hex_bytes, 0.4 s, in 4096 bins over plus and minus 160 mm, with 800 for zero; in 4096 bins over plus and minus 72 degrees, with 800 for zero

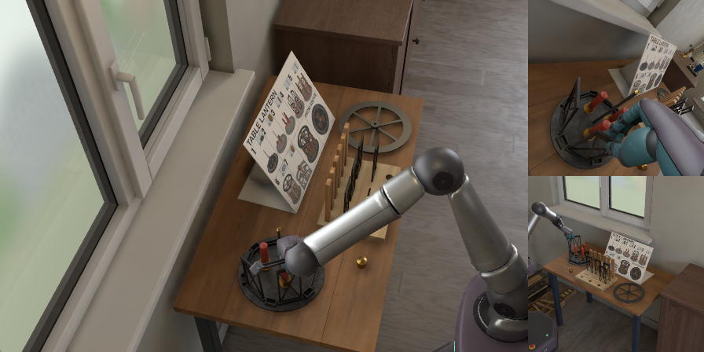R -16 1451 909, 2 100 1, -21 0 98, 0, tips 14 38 124, 24 53 126, 6 54 125, -10 43 56, -22 41 51. Base. Camera 1631, -4 77 64, 100 5 0

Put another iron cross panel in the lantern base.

7F47F981B800800800FFF8138078018008008007FA7FA7F0800800800800800800800800800
